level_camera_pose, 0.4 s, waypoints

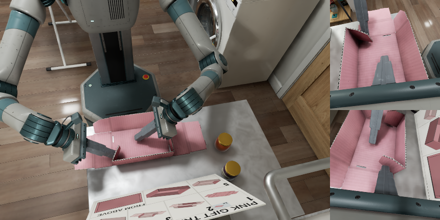R -145 777 306, 67 74 2, 19 -14 -97, 0. L -53 784 376, -63 76 -12, -18 1 98, 0. Base. Camera 804, 5 84 54, 100 -6 0
R464694327567574502519486403000 L487696344437576488482501598000 B500500500

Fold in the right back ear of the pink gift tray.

R474695322568574503519486403000 L487698344437577488482501598000
